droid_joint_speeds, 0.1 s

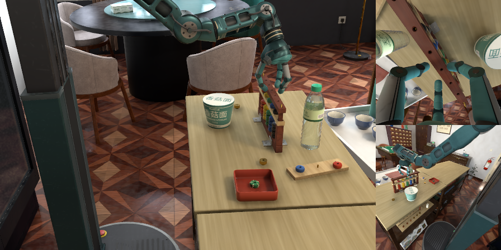R joints -10 39 62 -38 -88 -109, 611 23 969, 0 0 -100, -44 90 -1, 43, tips 0 -30 153, 26 15 152, -26 15 152. Torso joints 793. Base. Camera 222 -1224 1492, 6 89 -46, 100 -9 -4

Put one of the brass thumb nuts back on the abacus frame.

[-0.21, -0.13, 0.41, 0.08, -0.22, -0.21, 0.71, 0.000, 0.000, 0.000, 0.000, 0.000, 0.000, 0.000, 0.000, 0.000, 0.000, 0.000, 0.000, 0.00]
